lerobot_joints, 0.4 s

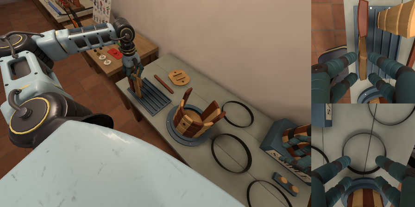R joints 89 86 -84 125 94 -95 -133, 370 -338 242, 0 0 -100, -99 13 0, 35, tips 19 -26 131, 19 26 131, -19 26 131, -19 -26 131. L joints 98 81 -98 114 -89 89 16, 414 361 213, 0 0 -100, 96 -30 0, 15, tips 19 15 132, 19 -17 131, -19 -16 131, -19 16 131. Torso joints 705. Base. Head 32 59. Camera 110 36 629, 43 27 -86, 52 -85 0
{"right_j1.pos": 89.4, "right_j2.pos": 86.5, "right_j3.pos": -83.6, "right_j4.pos": 125.4, "right_j5.pos": 93.5, "right_j6.pos": -94.8, "right_j7.pos": -133.2, "right_grip.pos": 32, "right_thumb_x.pos": 18.6, "right_thumb_y.pos": -25.6, "right_thumb_z.pos": 131.1, "right_index_x.pos": 18.6, "right_index_y.pos": 25.7, "right_index_z.pos": 131.1, "right_middle_x.pos": -18.6, "right_middle_y.pos": 25.8, "right_middle_z.pos": 131.1, "right_ring_x.pos": -18.6, "right_ring_y.pos": -25.8, "right_ring_z.pos": 131.2, "left_j1.pos": 98.2, "left_j2.pos": 80.8, "left_j3.pos": -98.5, "left_j4.pos": 113.7, "left_j5.pos": -88.9, "left_j6.pos": 89.0, "left_j7.pos": 15.6, "left_grip.pos": 14, "left_thumb_x.pos": 18.7, "left_thumb_y.pos": 14.8, "left_thumb_z.pos": 131.7, "left_index_x.pos": 18.6, "left_index_y.pos": -16.6, "left_index_z.pos": 131.4, "left_middle_x.pos": -18.6, "left_middle_y.pos": -16.3, "left_middle_z.pos": 131.4, "left_ring_x.pos": -18.6, "left_ring_y.pos": 16.3, "left_ring_z.pos": 131.4, "t1.pos": 704.6, "forward.pos": 0.0, "left.pos": 0.0, "turn_left.pos": 0.0, "pan.pos": 31.6, "tilt.pos": 59.3}

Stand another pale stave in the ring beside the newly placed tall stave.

{"right_j1.pos": 89.5, "right_j2.pos": 86.5, "right_j3.pos": -83.6, "right_j4.pos": 125.4, "right_j5.pos": 93.5, "right_j6.pos": -94.8, "right_j7.pos": -133.2, "right_grip.pos": 32, "right_thumb_x.pos": 18.6, "right_thumb_y.pos": -25.8, "right_thumb_z.pos": 131.1, "right_index_x.pos": 18.6, "right_index_y.pos": 26.1, "right_index_z.pos": 131.2, "right_middle_x.pos": -18.6, "right_middle_y.pos": 26.1, "right_middle_z.pos": 131.2, "right_ring_x.pos": -18.6, "right_ring_y.pos": -26.2, "right_ring_z.pos": 131.2, "left_j1.pos": 97.3, "left_j2.pos": 81.0, "left_j3.pos": -98.9, "left_j4.pos": 114.1, "left_j5.pos": -90.0, "left_j6.pos": 87.7, "left_j7.pos": 15.8, "left_grip.pos": 0, "left_thumb_x.pos": 18.7, "left_thumb_y.pos": -1.9, "left_thumb_z.pos": 124.6, "left_index_x.pos": 18.6, "left_index_y.pos": 5.8, "left_index_z.pos": 121.4, "left_middle_x.pos": -18.6, "left_middle_y.pos": 6.3, "left_middle_z.pos": 121.4, "left_ring_x.pos": -18.6, "left_ring_y.pos": -6.3, "left_ring_z.pos": 121.3, "t1.pos": 704.6, "forward.pos": 0.0, "left.pos": 0.1, "turn_left.pos": 0.0, "pan.pos": 31.6, "tilt.pos": 59.3}
